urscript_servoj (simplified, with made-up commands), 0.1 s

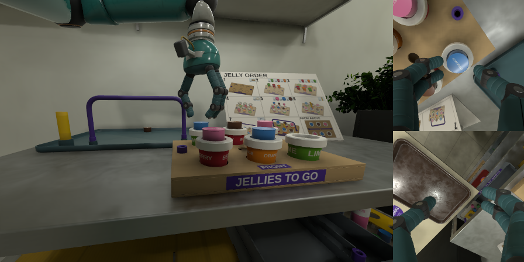R joints 153 80 -96 110 125 -97 -31, 420 -207 241, 0 0 -100, -1 100 0, 67, tips 0 -43 145, 12 42 146, -12 42 147. L joints 128 95 -88 122 -71 88 151, 421 289 113, 0 0 -100, -14 99 0, 44, tips 0 31 145, 12 -30 147, -12 -30 147. Torso joints 389. Base. Head 43 9. Camera 164 63 121, 72 67 -16, 68 -73 0
right: servoj([2.6730, 1.4039, -1.6752, 1.9174, 2.1810, -1.6917, -0.5324])
right: rq_move(119)
right: set_thumb([0.000, -0.043, 0.145])
right: set_index([0.012, 0.042, 0.146])
right: set_middle([-0.012, 0.042, 0.147])
left: servoj([2.2304, 1.6569, -1.5444, 2.1223, -1.2318, 1.5370, 2.6311])
left: rq_move(167)
left: set_thumb([0.000, 0.031, 0.145])
left: set_index([0.012, -0.030, 0.147])
left: set_middle([-0.012, -0.030, 0.147])
set_torso([0.389])
set_base([0.000, 0.000, 0.0000])
set_head([0.7506, 0.1638])

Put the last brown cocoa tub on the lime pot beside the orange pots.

right: rq_move(118)
right: set_middle([-0.012, 0.043, 0.147])
left: servoj([2.2924, 1.6688, -1.4856, 2.0375, -1.1743, 1.6628, 2.6216])
left: rq_move(165)
left: set_index([0.012, -0.030, 0.146])
